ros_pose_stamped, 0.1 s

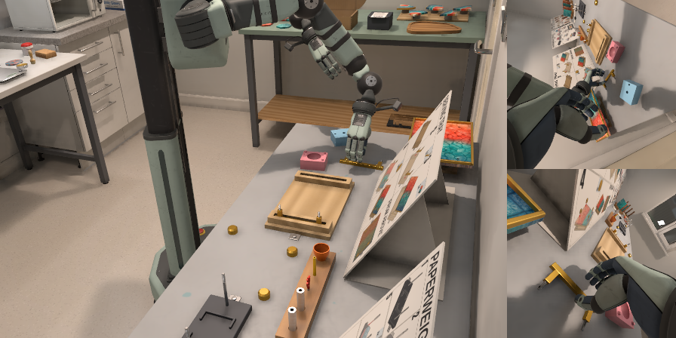R 496 -284 35, -1 0 -100, -47 -88 1, 29, tips 13 18 104, 18 60 105, 3 60 105, -10 60 102. L 449 -35 195, 55 -1 -83, 1 100 0, 26, tips 12 -20 104, 18 -59 106, 3 -59 105, -11 -59 102. Base. Camera 234 -1493 700, -3 87 -49, 100 0 -7
right_pose: {position: {x: 0.4965, y: -0.2845, z: 0.0347}, orientation: {x: 0.970, y: -0.242, z: -0.005, w: 0.002}}
right_gripper: {position: 0.0293}
right_thumb: {thumb_x: 0.0128, thumb_y: 0.0182, thumb_z: 0.1041}
right_index: {index_x: 0.0180, index_y: 0.0605, index_z: 0.1052}
right_middle: {middle_x: 0.0031, middle_y: 0.0598, middle_z: 0.1049}
right_ring: {ring_x: -0.0105, ring_y: 0.0605, ring_z: 0.1023}
left_pose: {position: {x: 0.4493, y: -0.0345, z: 0.1954}, orientation: {x: 0.005, y: 0.957, z: -0.002, w: 0.289}}
left_gripper: {position: 0.0261}
left_thumb: {thumb_x: 0.0124, thumb_y: -0.0201, thumb_z: 0.1043}
left_index: {index_x: 0.0178, index_y: -0.0589, index_z: 0.1055}
left_middle: {middle_x: 0.0034, middle_y: -0.0587, middle_z: 0.1053}
left_ring: {ring_x: -0.0108, ring_y: -0.0589, ring_z: 0.1021}
base: {forward: 0.0000, left: 0.0000, turn_left: 0.000}

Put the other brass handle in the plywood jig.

right_pose: {position: {x: 0.4955, y: -0.2842, z: 0.0139}, orientation: {x: 0.970, y: -0.242, z: -0.003, w: 0.002}}
right_gripper: {position: 0.0297}
right_thumb: {thumb_x: 0.0130, thumb_y: 0.0182, thumb_z: 0.1041}
right_middle: {middle_x: 0.0031, middle_y: 0.0593, middle_z: 0.1050}
left_pose: {position: {x: 0.4484, y: -0.0343, z: 0.1959}, orientation: {x: 0.004, y: 0.957, z: -0.002, w: 0.289}}
left_gripper: {position: 0.0260}
left_thumb: {thumb_x: 0.0126, thumb_y: -0.0207, thumb_z: 0.1042}
left_middle: {middle_x: 0.0035, middle_y: -0.0582, middle_z: 0.1052}
left_ring: {ring_x: -0.0107, ring_y: -0.0585, ring_z: 0.1021}
